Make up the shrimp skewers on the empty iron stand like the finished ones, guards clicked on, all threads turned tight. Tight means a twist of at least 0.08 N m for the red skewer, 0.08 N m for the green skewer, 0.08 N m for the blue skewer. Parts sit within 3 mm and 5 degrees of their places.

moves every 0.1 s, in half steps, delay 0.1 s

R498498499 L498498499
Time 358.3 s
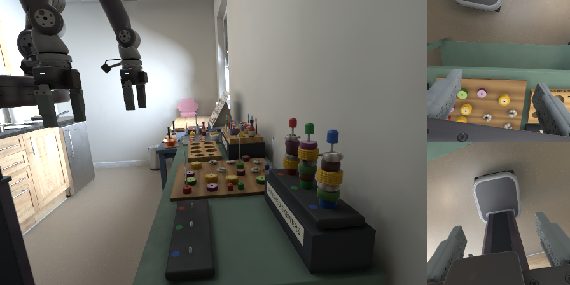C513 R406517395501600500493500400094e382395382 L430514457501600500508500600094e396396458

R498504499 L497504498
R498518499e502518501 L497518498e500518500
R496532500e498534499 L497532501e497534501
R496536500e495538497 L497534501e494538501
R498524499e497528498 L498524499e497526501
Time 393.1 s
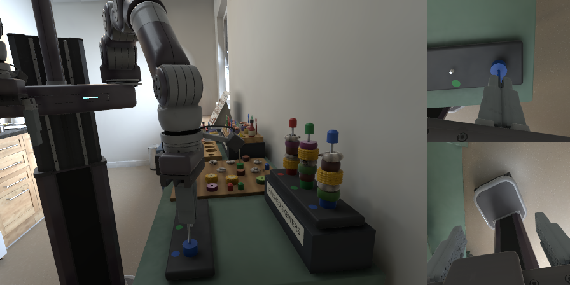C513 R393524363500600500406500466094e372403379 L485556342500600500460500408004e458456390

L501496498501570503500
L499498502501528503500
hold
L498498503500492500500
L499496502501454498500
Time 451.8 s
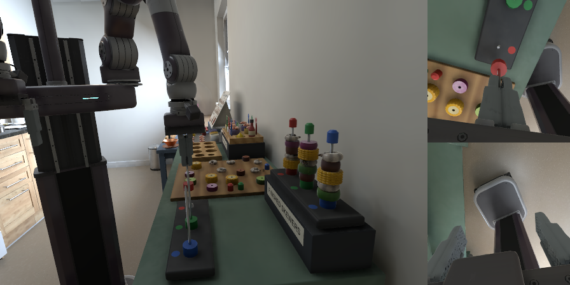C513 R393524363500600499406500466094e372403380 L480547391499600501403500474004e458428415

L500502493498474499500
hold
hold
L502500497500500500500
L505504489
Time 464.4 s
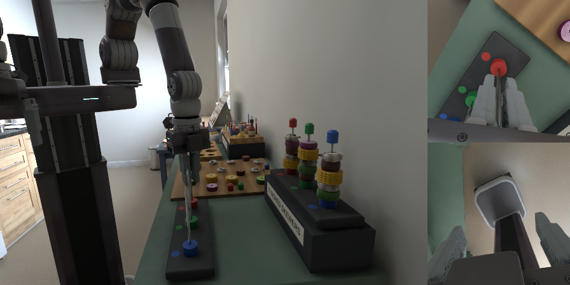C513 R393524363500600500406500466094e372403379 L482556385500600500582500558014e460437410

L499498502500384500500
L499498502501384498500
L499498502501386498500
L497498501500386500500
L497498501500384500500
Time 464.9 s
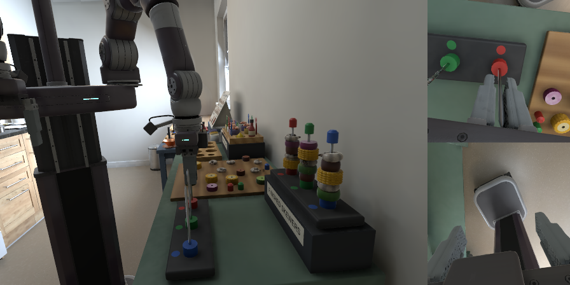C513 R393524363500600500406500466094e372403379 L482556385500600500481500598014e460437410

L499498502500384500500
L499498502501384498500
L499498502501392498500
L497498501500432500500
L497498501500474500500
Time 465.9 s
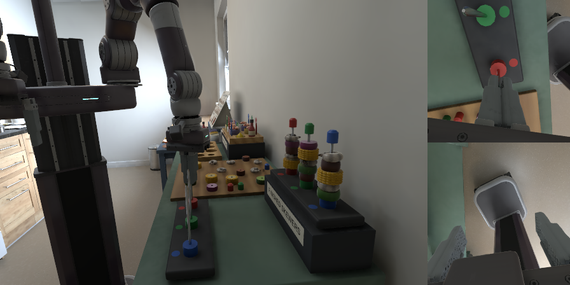C513 R393524363500600500406500466094e372403379 L482556385500600500406500533004e461437410

hold
hold
hold
L503498499499548502500
L503498499499594502500
L503498499499614502500
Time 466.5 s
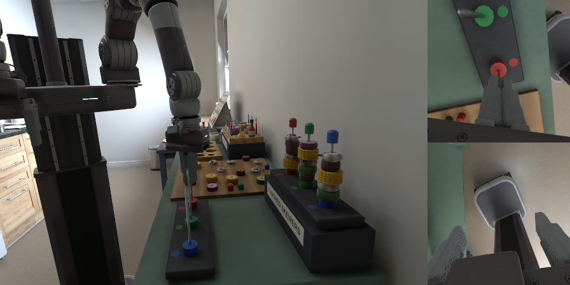C513 R393524363500600500406500466094e372403379 L482556385500600500410500544004e460437410

L503498499499616502500
L503498499498618503500
L503498499498618503500
L503498499499616502500
L504498498499618502500
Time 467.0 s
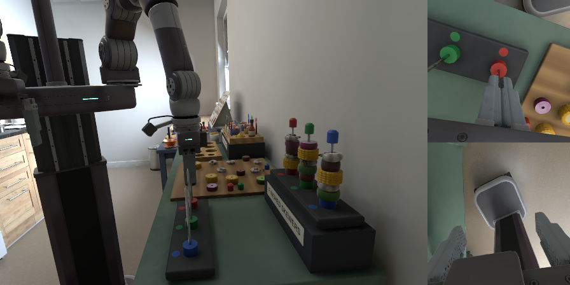C513 R393524363501600500406500466094e372403379 L482556385500600500502500600004e460437410

L504498498499618502500
L504498498500618500500
L504498498500616500500
L502498497499616502500
L502498497499618502500
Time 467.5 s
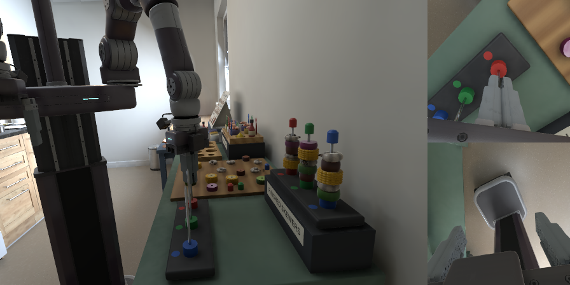C513 R393524363500600499406500466094e372403379 L482556385500600500587500549004e461437410

L502498497499618502500
L502498497499616502500
L502498497499618502500
L500498496499618502500
L500498496499618502500
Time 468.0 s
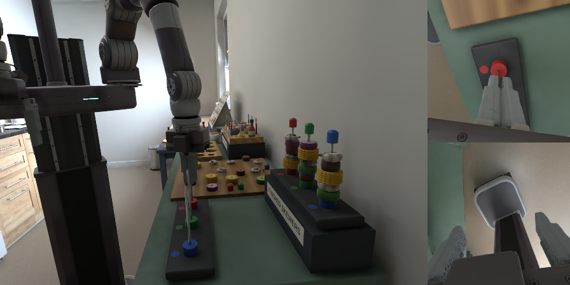C513 R393524363500600499406500466094e372403379 L482556385500600500586500449004e461437410

L500498496498616503500
L500498496498618503500
L499498497499618502500
L499498497499618502500
Re501500498 L499498497499618502500e497506505
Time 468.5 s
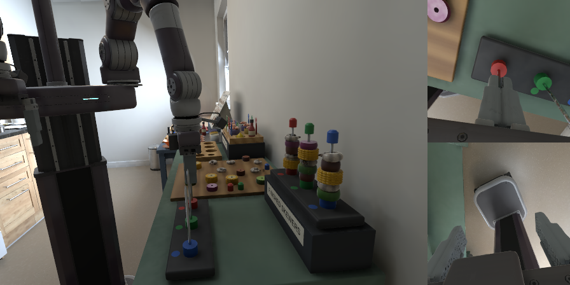C513 R393524363500600499406500466094e372403379 L482556385500600500509500400004e461437410

L499498497499608502510
L501498498499570502500
hold
L499500502500506500500
L496498502500494500500
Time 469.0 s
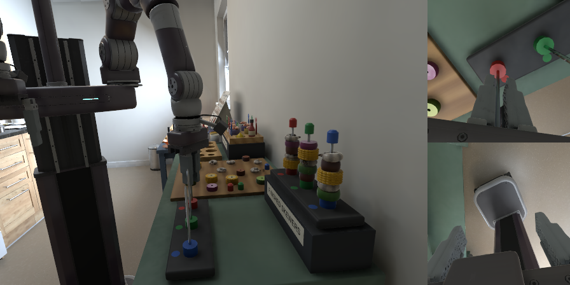C513 R393525362500600500406500466094e372402379 L482556384499600500440499420014e460438410

L496498502500454500500
L499498502501410498500
L499498502503388499500
L497498501502384501500
L497498501500384500500
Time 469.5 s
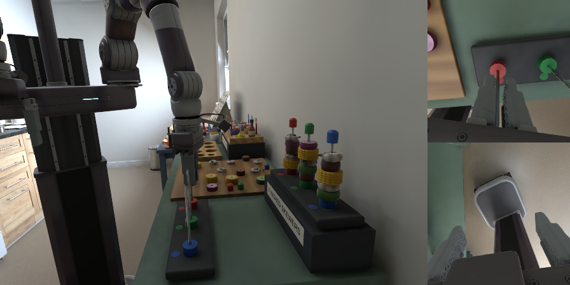C513 R393524363500600500406500466094e372402379 L482556384499600500499500400014e460438410

L499498502501384498500
L499498502501386498500
L499498502501384498500
L500498500500384500500
L498498499500384500500
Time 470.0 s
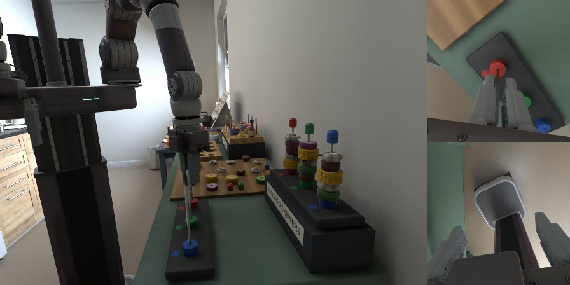C513 R393524363500600500406500466094e372402379 L482556385500600500580500440014e460438410

L498498499502386501500
L499498502502386501500
L499498502501384498500
L499498502501384498500
L497498501500384500500
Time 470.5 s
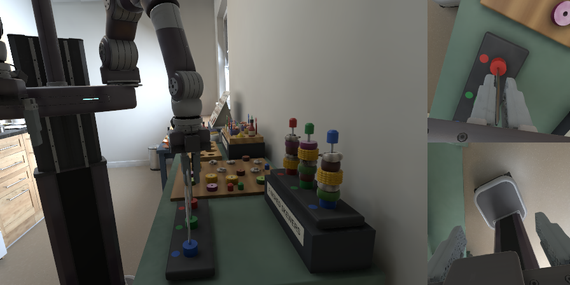C513 R393524363500600500406500466094e372402379 L482556384500600500592500539014e461438410

L497498501500386500500
L499498502500384500500
L499498502500386500500
L499498502502384501500
L497498501503384499500
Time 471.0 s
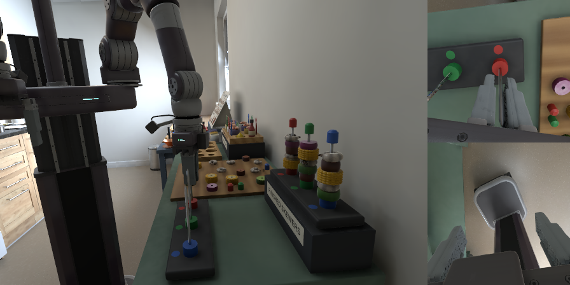C513 R393524363500600500406500466094e372402379 L482556384499600500502500600014e461437410

L497498501501384498500
L497498501501384498500
L499498502500384500500
L499498502500394500500
L498498503500430500500
